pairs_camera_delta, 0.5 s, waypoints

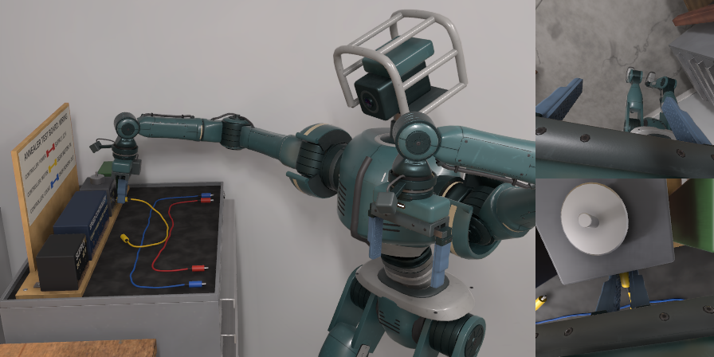R -406 52 1712, -14 93 34, -4 -35 94, 13. L 215 134 962, 1 94 35, -65 -26 71, 110. Base. Camera 696, -1 -94 -35

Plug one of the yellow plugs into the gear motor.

R: position x=-21 y=+1 z=-1 rotation rx=-0.3 ry=-0.8 rz=+0.5 grip=-13 | L: position x=+0 y=+0 z=+0 | base forward=+0 left=+0 turn_left=+0.0
